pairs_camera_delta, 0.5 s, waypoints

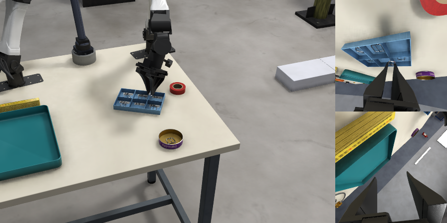R -549 -86 1394, 72 65 -22, 68 -73 5, 75. L -60 -74 1529, -33 93 16, 81 37 -46, 15. Camera 905, 3 -80 -60

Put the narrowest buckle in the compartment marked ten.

R: position x=+0 y=+0 z=+0 | L: position x=+18 y=+11 z=+28 rotation rx=-0.3 ry=-1.1 rz=-0.9 grip=-3
